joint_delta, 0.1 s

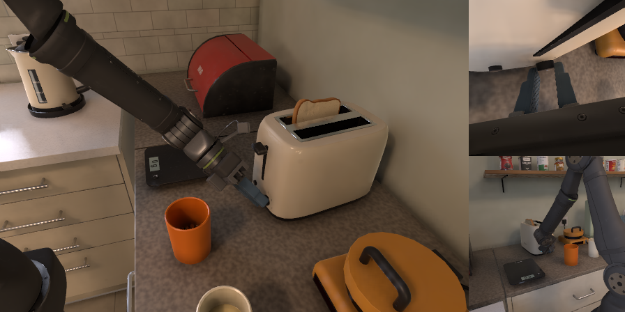R joints -20 28 112 -83 43 68, 539 29 42, 61 -49 -62, 7 -74 67, 23. Camera 368 -362 471, 23 77 -59, 96 -28 1

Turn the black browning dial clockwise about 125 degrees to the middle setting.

R500500500500500500511
